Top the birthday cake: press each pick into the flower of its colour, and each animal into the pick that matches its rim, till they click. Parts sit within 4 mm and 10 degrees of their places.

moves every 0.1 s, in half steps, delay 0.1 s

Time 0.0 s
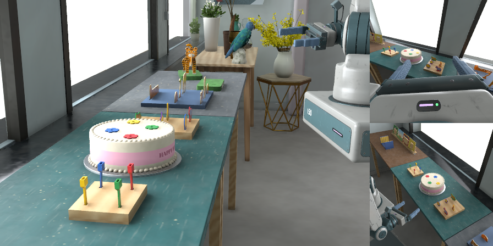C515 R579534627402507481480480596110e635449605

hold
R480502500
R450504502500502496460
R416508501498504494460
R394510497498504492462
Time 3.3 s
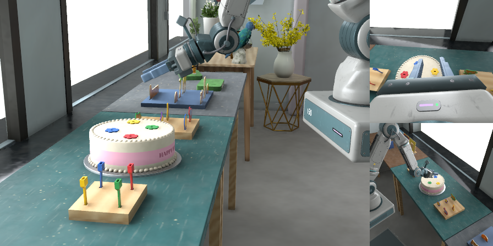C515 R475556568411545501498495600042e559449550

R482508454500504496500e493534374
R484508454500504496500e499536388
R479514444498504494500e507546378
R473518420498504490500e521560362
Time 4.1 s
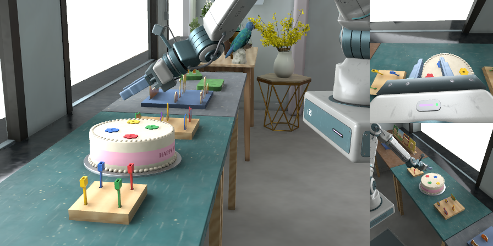C515 R465563536417555506505497600042e565470494

R483526386496506490500e539544434
R487526386496506490500e537544442
R489528388498506490500e532538452
R491528388498506490500e526530464
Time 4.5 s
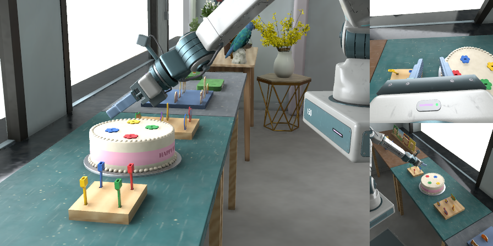C515 R462568512421561508510499600042e572478482

R495528388498504490500e516522478
R497528388498504492500e506512490
R499530390498504492500
R503534392496504492500e482504506
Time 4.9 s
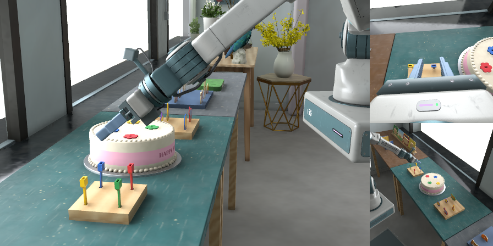C515 R461575489426566510513499599042e574482479

R505534404498504494500
R503532428
R504528456
R502514482
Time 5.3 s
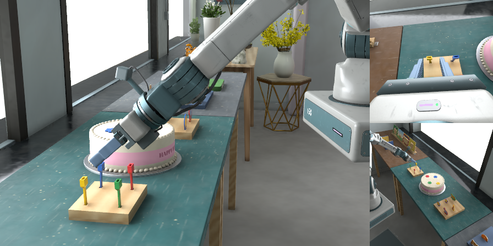C515 R462581473428568512515499599042e571485479

hold
hold
R500500500
R498502500
R486516504
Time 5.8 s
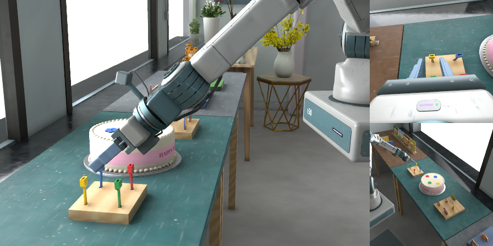C515 R462582473428568511515500599042e571486478

R470534506498500498500
R460548508
R460548508
R470538506
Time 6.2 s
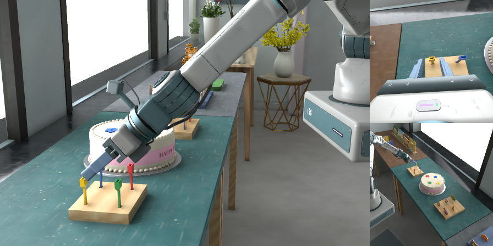C515 R457588474428569511515500599042e565491479

R478526504
hold
R496504502
hold
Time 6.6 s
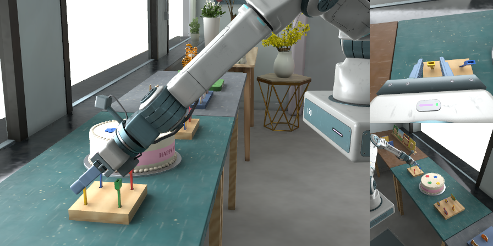C515 R452594475428569511515500599042e560497480

R500500500500500500460
R502500500500500500460
R502500500500500500475
R500500500
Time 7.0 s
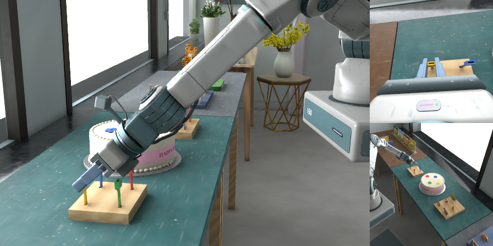C515 R452594474428569511515500599018e561497480

hold
hold
R500480500
R500458502
R502432518
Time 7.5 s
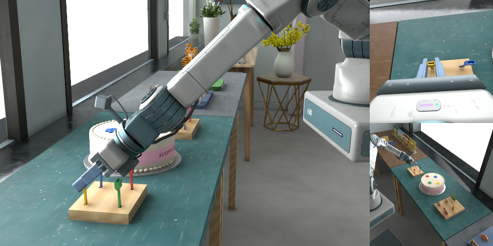C515 R452591474428569511515500599018e561494481

R504420538
R509422564500500502500
R515434584
R519448596
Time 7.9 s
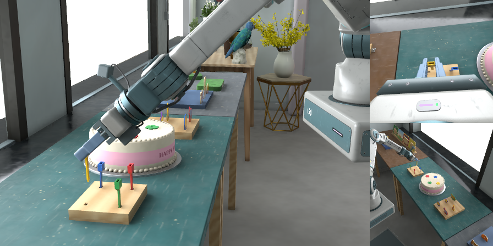C515 R453576484428568510515501599018e565480486

R521458600
R521468606502500502500
R523474606
R523478606e508490504
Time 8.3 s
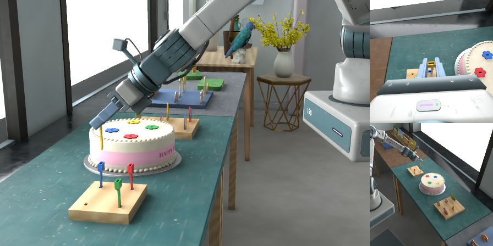C515 R458568505427567510514500599018e569474487

R523482608e500490510
R523484612500500502500e492494510
R523486610e486498510
R523490610e478500516
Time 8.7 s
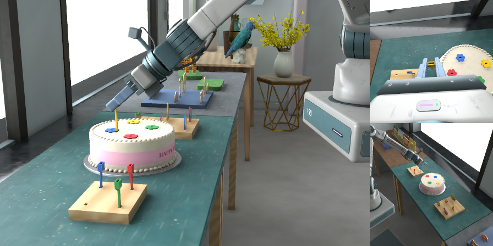C515 R462565524427567510514500599018e569473489

R523494610e472502520
R523494610502502502500e466502526
R525496610e460502532
R525498608e456504538
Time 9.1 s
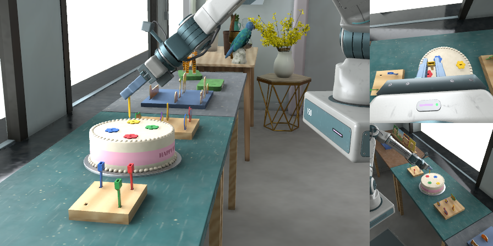C515 R467563550426566511515500599018e561473495

R523498604e454506542
R519500584
R513500560
R506500532
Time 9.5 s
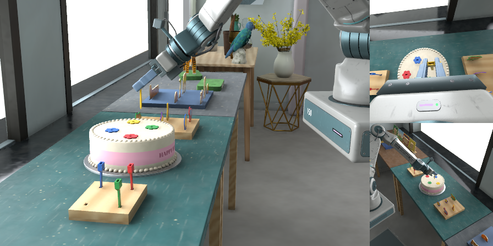C515 R471562568426566511515500599018e555474501

hold
hold
hold
R480514502
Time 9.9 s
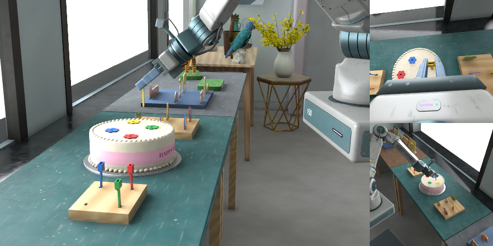C515 R472562572426566511515500599018e553474503

R462528506
R460540506
R474540504
R490534502e478540492
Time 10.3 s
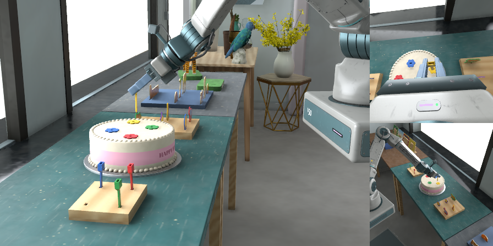C515 R466567573426566512515500599018e548479504

R496528502e484534492
R498526500
R500526500
R500528500
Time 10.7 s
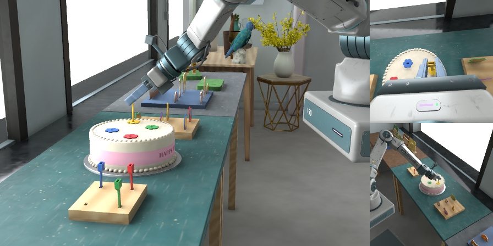C515 R465574573426566512515500599018e544487503

R500532498
R500532498
R500530498
R500526498
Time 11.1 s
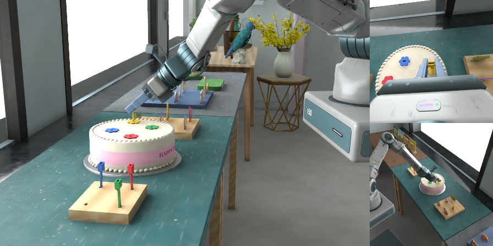C515 R465579573425565512515500599018e542490503

hold
hold
R500510498
R500498498
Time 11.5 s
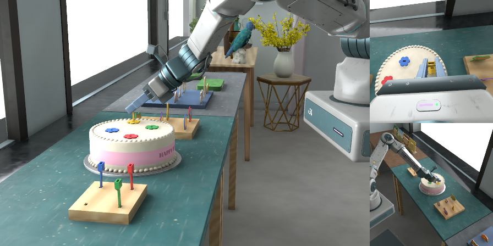C515 R465579573424564512515500599018e542491502

R500496498
hold
hold
R500494498500500500524
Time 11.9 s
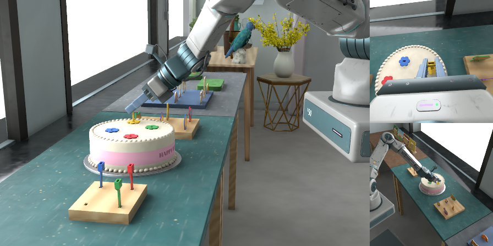C515 R465579573425566512515499599018e542490503

hold
hold
hold
hold
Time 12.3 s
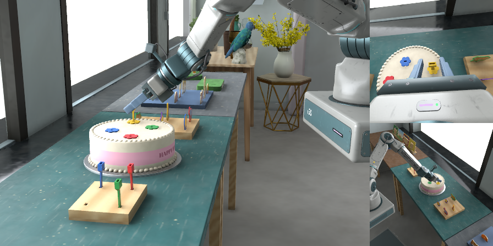C515 R465578573425565512515499599042e542489503

hold
R512482498
R524464492e526466490
R536448468e550450476
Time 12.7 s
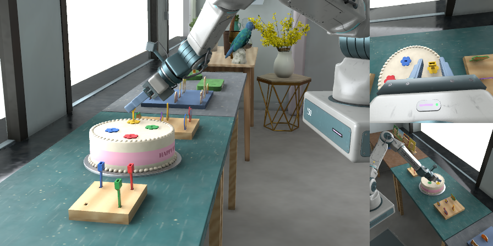C515 R467575572425565512515500599042e545486502

R541446442500500498500e570440465
R537458416e582446455
R529476402500500498500e582464449
R519494392500500498500e576480449
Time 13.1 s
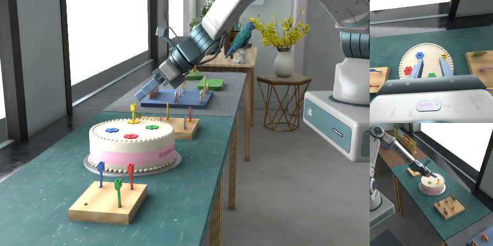C515 R474567559426566512515499599042e556477496

R515504390e572490453
R513512390500500498500e566498455
R509516390e558502461
R507520388498500496500e552506466
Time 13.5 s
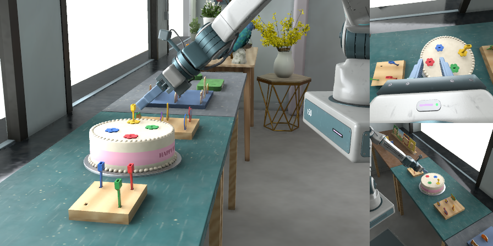C515 R477568534427567512515499599042e574474484

R505522390
R505524392e544522464
R503526392500498498500e538522468
R503528390e530524474
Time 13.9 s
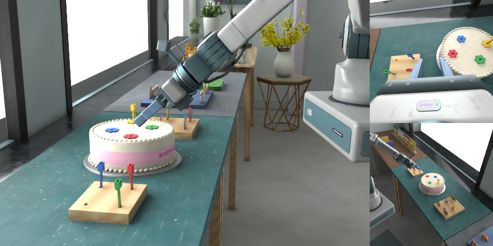C515 R478573511428569511515500599042e583478477

R501528392500500498500e522520480
R499530394
R499532394498500498500
R499532396
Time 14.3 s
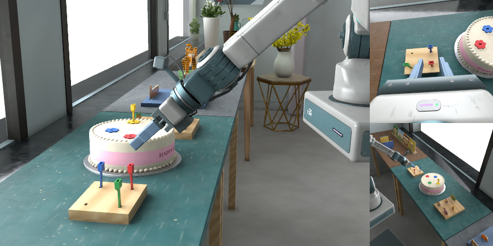C515 R478578491429569511515499599042e586481474

R499530402
R499526418500498498500
R497520442
R498510472
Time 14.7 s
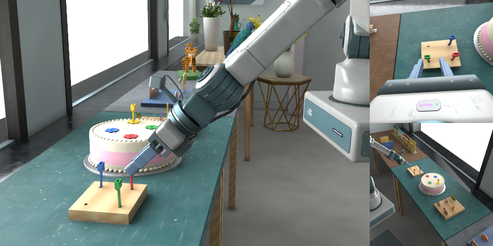C515 R478584472430570511514499599042e585484473

hold
hold
hold
hold
hold
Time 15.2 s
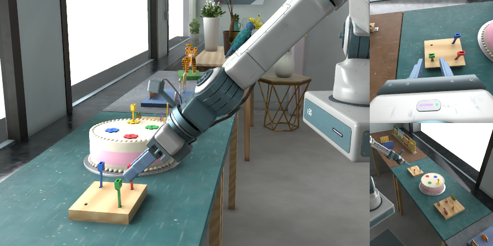C515 R478585470430570510514500599042e584485473

R476518504500502500500
R454538510
R452546510
R468534506
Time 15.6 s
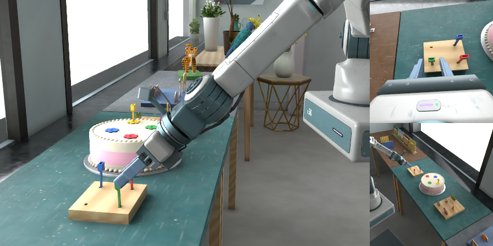C515 R471592472430570511515499599042e577491473

R486516502
hold
hold
R500500500500500502460
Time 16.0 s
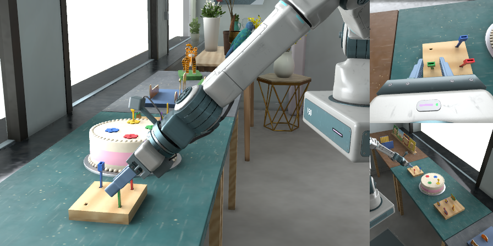C515 R469594472430570511515500599042e575493473

R500500500500500502460
R500500500500500500460
hold
R500500502
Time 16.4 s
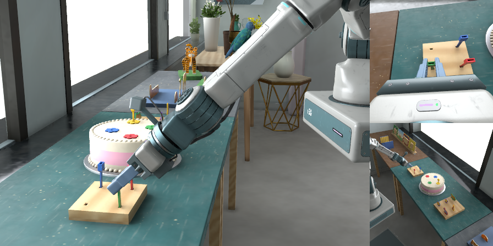C515 R469594472429570511515500599018e576494472

hold
hold
hold
R498480502
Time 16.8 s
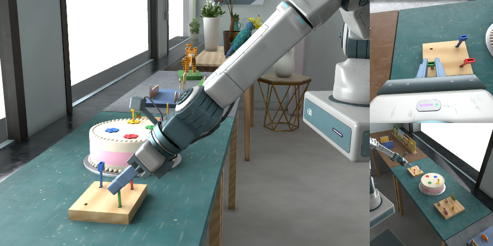C515 R469594472429570511515500599018e576494472

R498458504
R500434522
R504422544
R507422568500500502500
